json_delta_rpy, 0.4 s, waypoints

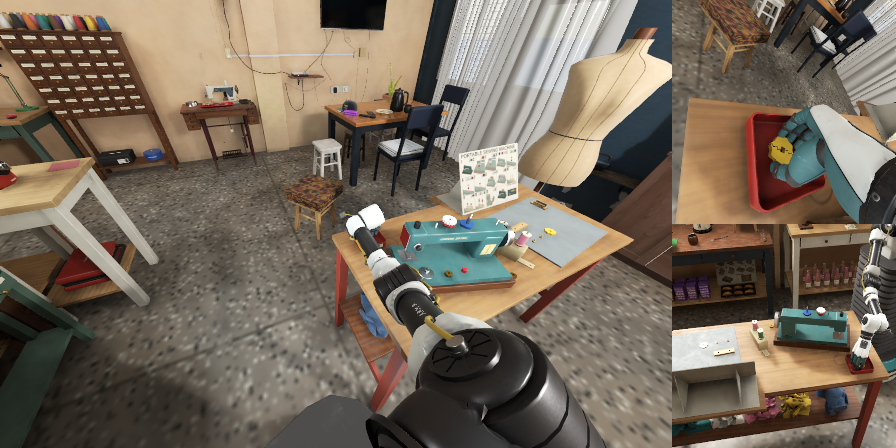R 531 -614 19, 0 -1 -100, 63 -78 0, 37, tips 14 21 124, 21 73 125, 4 74 125, -12 69 121, -28 71 110. Base. Head -39 38. Camera 74 -59 682, 58 -49 -64, -63 -77 2

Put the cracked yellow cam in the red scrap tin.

{"arm": {"position": {"x": -1.0, "y": 0.7, "z": -2.5}, "rotation": {"roll": 0.1, "pitch": 0.2, "yaw": -0.1}, "grip": 0.50, "thumb": {"thumb_x": -0.4, "thumb_y": -5.0, "thumb_z": 0.0}, "index": {"index_x": 0.1, "index_y": 5.1, "index_z": 0.3}, "middle": {"middle_x": 0.0, "middle_y": 6.2, "middle_z": 0.2}, "ring": {"ring_x": 0.0, "ring_y": 6.3, "ring_z": 0.0}, "little": {"little_x": 0.0, "little_y": 6.3, "little_z": 0.0}}, "base": {"forward": -0.1, "left": -0.1, "turn_left": 0.0}}
